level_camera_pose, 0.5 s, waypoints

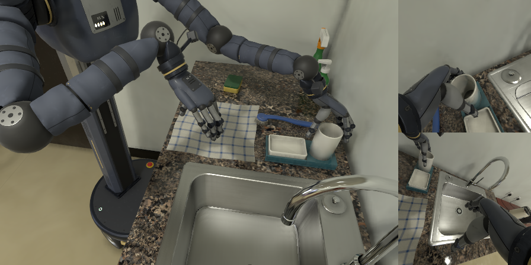R 2 450 503, 0 100 0, 80 0 -60, 96, tips 15 -12 123, 21 106 124, 4 106 125, -13 107 122, -28 104 102. L 393 575 573, -4 95 -31, -98 2 18, 94, tips 15 8 124, 21 -100 126, 4 -101 125, -13 -101 121, -27 -97 106. Base. Camera 1589, 0 70 72, 100 0 0
R500613376500600500580500440096t500500500i500500500m500500500r500500500l500500500 L598644393496595469402502518094t500500500i500500500m500500500r500500500l500500500 B500500500

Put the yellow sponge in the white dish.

L598633395496595470402502519095t500501500i500498500r500499500l499496498
